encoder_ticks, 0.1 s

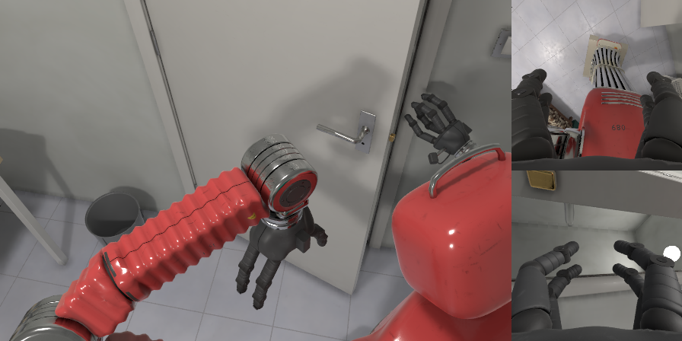R joints -20 92 -23 119 101 60 -36, 495 -437 1056, 97 13 23, -24 12 96, 45, tips 18 -31 147, 18 31 146, -18 31 146, -18 -30 146. L joints 131 45 -77 130 -42 101 14, 246 155 1253, 0 0 -100, 20 -98 0, 126, tips 18 74 147, 18 -74 147, -18 -74 147, -18 74 147. Torso joints 464. Camera -45 340 1931, 55 -29 -78, -54 -84 -7
1820,3094,1789,3406,3193,2729,1636,45,18,-31,147,18,31,146,-18,31,146,-18,-30,146,3539,2563,1174,3523,1565,3196,2211,126,18,74,147,18,-74,147,-18,-74,147,-18,74,147,464

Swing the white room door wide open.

1864,3093,1858,3361,3099,2586,1761,45,18,-31,147,18,30,146,-18,31,146,-18,-31,146,3539,2563,1174,3523,1565,3196,2211,126,18,74,147,18,-74,147,-18,-74,147,-18,74,147,464
